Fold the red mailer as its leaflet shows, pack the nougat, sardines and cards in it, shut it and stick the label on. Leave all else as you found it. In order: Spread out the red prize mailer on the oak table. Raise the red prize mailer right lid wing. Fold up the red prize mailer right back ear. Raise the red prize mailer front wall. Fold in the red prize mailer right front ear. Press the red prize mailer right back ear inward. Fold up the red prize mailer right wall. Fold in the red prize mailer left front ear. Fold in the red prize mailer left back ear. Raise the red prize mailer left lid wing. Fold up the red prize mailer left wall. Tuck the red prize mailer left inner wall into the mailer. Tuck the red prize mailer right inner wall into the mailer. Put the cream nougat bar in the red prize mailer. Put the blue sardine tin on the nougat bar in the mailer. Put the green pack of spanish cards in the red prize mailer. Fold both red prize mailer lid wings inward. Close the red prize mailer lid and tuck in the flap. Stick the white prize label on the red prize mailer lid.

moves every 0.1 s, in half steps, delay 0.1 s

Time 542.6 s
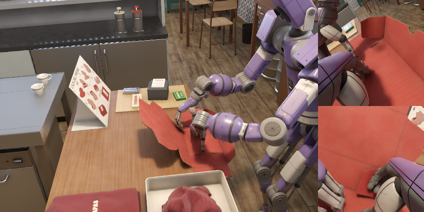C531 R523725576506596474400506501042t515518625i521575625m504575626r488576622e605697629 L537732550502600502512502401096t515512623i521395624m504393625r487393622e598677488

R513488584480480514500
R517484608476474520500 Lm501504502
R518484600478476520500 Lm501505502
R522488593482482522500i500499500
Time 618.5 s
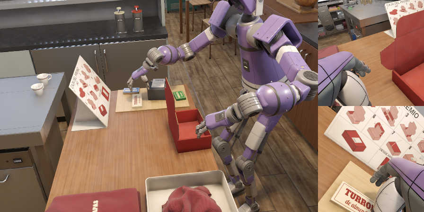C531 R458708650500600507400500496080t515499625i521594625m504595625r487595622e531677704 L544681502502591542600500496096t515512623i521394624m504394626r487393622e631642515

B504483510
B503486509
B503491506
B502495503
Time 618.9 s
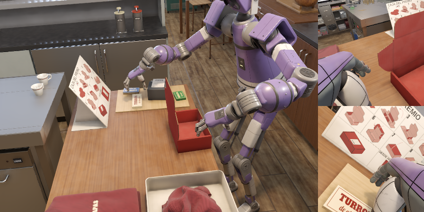C531 R454708651500600507400500493080t515499625i521594625m504595625r487595622e525677706 L544681506501591542600500499096t515512623i521394624m504394626r487393622e631642520

hold
hold
hold
hold
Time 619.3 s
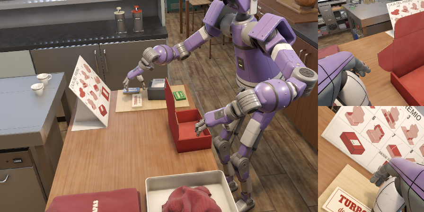C531 R454708650499600507400500493080t515499625i521594625m504595625r487595622e525677707 L544681506500591542600500499096t515512623i521394624m504394626r487393622e630642520

hold
R501544512500502500500
R503584521500504500500
R502594519
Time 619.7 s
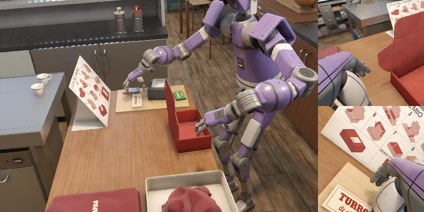C531 R454717653500600507400500494080t515499625i521594625m504595625r487595622e528680708 L544681506500591542600500499096t515512623i521394624m504394626r487393622e630642520

R501574507
R500550500
R500534500
R500516500
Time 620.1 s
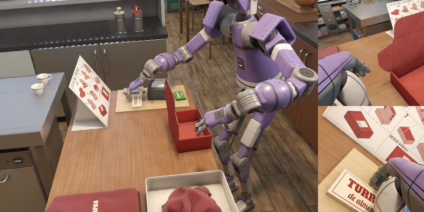C531 R454729654500600507400500495080t515499625i521594625m504595625r487595622e531683707 L544681506500591542600500499096t515512623i521394624m504394626r487393622e630642520

hold
hold
R500500500t500501500i500497500m500497500r500497500
Rt500504500i500495500m500495500r500495500
Ri500495500m500495500r500495500
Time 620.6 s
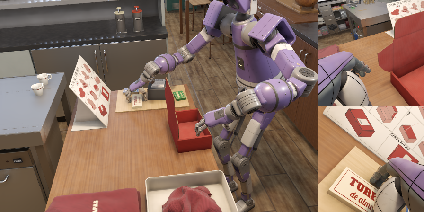C531 R454729654500600507400500495076t515500625i520591625m504592625r487592622e531683707 L544681506500591542600500499096t515512623i521394624m504394626r487393622e630642520

Rt500503500i501495500m500495500r500495500
Rt500503500i501495500m500495500r500495500
Rt500503500i500495500m500495500r500495500
Rt500503500i500495500m500495500r500495500
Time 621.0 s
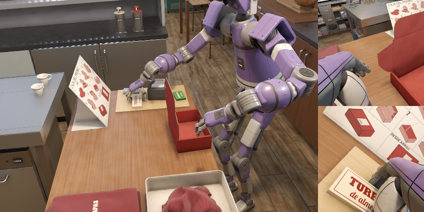C531 R454729654500600507400500495066t515504625i521585625m504586625r488586622e531683707 L544681506500591542600500499096t515512623i521394624m504394626r487393622e630642520

Rt500503500i500495500m500495500r500495500
Rt500503500i500495500m500495500r500495500
Rt500503500i500495500m500495500r500495500
Rt500504500i500495500m500495500r500495500
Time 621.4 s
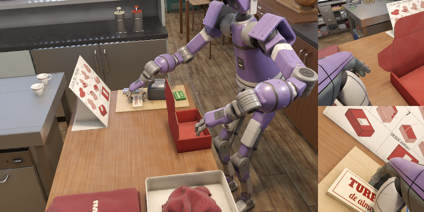C531 R454729654500600507400500495057t515508625i521579625m504580625r488580622e531683707 L544681506500591542600500499096t515512623i521394624m504394626r487393622e630642520

Ri500495500m500495500r500495500
Rt500502500i500499500m499500500r500495500
Rt500509500i500497500m500499500r500499500
Rt500516499i500494499m500498499r500499500
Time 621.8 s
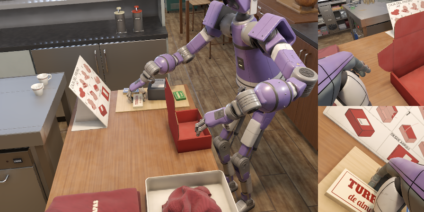C531 R454729654500600507400500495054t516508625i521577626m504578625r487577622e531683707 L544681506500591542600500499096t515512623i521394624m504394626r487393622e630642520

Rt500518499i500492499m500496499r500498500
R500498500t500517498i500490499m500494499
R500482500t500517498r500497499
R500460500i499490498
R498436499
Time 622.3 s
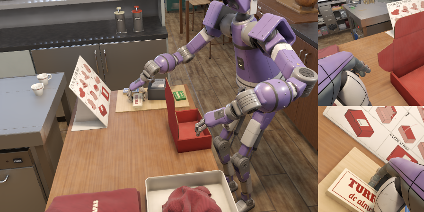C531 R454726654500600507400500495051t516510625i521577626m504577625r487577621e530682708 L544681506501591542600500499096t515512623i521394624m504394626r487393622e630642520

R500420500
R500412500e476472508
R499414502
R500448500
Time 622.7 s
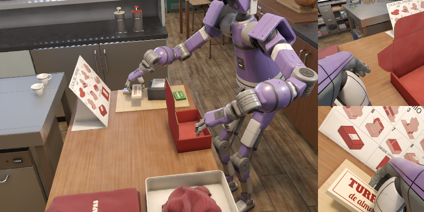C531 R454709654499600507400500495051t516510625i521576625m504577625r487577621e526677709 L544681506500591542600500499096t515512623i521394624m504394626r487393622e630642520

R500480500
hold
hold
R543500481500498500500
